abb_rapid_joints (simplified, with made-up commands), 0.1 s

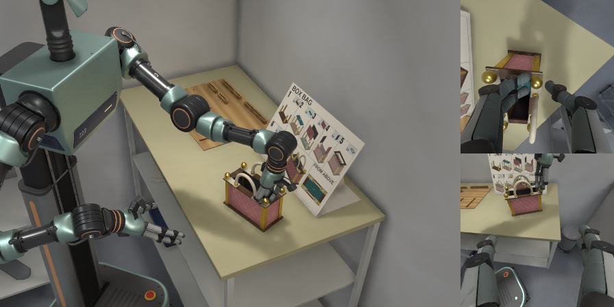R joints -21 46 137 70 -48 60, 412 -153 216, 50 71 -50, 82 -58 0, 126, tips 0 -75 146, 12 74 147, -12 74 147. L joints 59 -14 36 -10 -107 79, 625 113 144, -17 8 -98, -38 -93 -1, 24, tips 0 21 146, 12 -20 146, -12 -20 147. Torso joints 804. Base. Camera 922 -1027 1251, -27 74 -62, 94 35 1
T_ROB_R: MoveAbsJ [-21.2,45.8,136.7,69.6,-48.0,60.3], v10, fine, tool0;
T_ROB_R: g_MoveTo 126.1;
T_ROB_R: Set_thumb [0.0,-74.9,145.6];
T_ROB_R: Set_index [11.5,73.7,146.7];
T_ROB_R: Set_middle [-11.5,73.7,146.7];
T_ROB_L: MoveAbsJ [59.3,-14.0,36.3,-9.8,-106.8,78.7], v10, fine, tool0;
T_ROB_L: g_MoveTo 24.1;
T_ROB_L: Set_thumb [0.0,21.2,145.6];
T_ROB_L: Set_index [11.5,-19.7,146.5];
T_ROB_L: Set_middle [-11.5,-20.3,146.6];
Set_torso [804.3];
Set_base [0.0,0.0,0.0];

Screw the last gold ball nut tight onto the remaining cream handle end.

T_ROB_R: Set_index [11.5,73.6,146.8];
T_ROB_R: Set_middle [-11.5,73.6,146.8];
T_ROB_L: MoveAbsJ [60.1,-13.7,34.7,-9.2,-106.0,106.8], v80, fine, tool0;
T_ROB_L: Set_thumb [0.0,21.2,145.7];
T_ROB_L: Set_index [11.5,-20.1,146.4];
T_ROB_L: Set_middle [-11.5,-20.4,146.5];
Set_base [0.0,-0.1,0.0];
